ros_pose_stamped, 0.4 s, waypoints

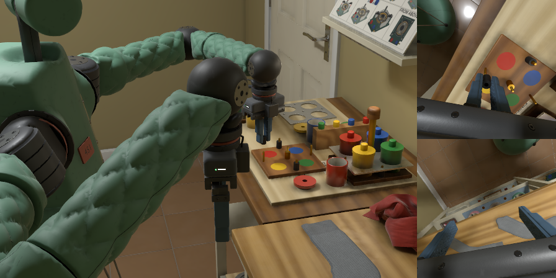R 448 -426 1123, 0 0 -100, 0 100 0, 110. L 586 246 938, -1 0 -100, 86 52 -1, 14. Base. Camera 435 -1181 1603, 0 91 -42, 100 -1 -4
right_pose: {position: {x: 0.4485, y: -0.4257, z: 1.1232}, orientation: {x: 0.000, y: -1.000, z: 0.000, w: 0.001}}
right_gripper: {position: 0.1100}
left_pose: {position: {x: 0.5861, y: 0.2456, z: 0.9384}, orientation: {x: -0.491, y: -0.871, z: 0.002, w: 0.004}}
left_gripper: {position: 0.0145}
base: {forward: 0.0000, left: 0.0000, turn_left: 0.000}

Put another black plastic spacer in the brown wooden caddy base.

right_pose: {position: {x: 0.4471, y: -0.4244, z: 1.1242}, orientation: {x: 0.000, y: -1.000, z: 0.001, w: 0.001}}
left_pose: {position: {x: 0.5857, y: 0.2402, z: 0.9217}, orientation: {x: -0.489, y: -0.872, z: 0.004, w: 0.000}}
left_gripper: {position: 0.0081}
base: {forward: 0.0002, left: -0.0006, turn_left: -0.001}
